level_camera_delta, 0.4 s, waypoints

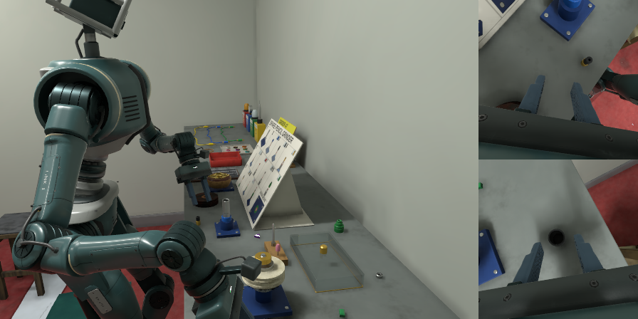R 11 462 500, 52 85 -5, -10 0 -99, 48. L -138 467 1142, 28 86 -42, -83 0 -56, 41. Base. Camera 1320, -1 28 96, 100 3 0

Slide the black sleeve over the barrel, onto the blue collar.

R516531500500500500500 L500500500 B500500500
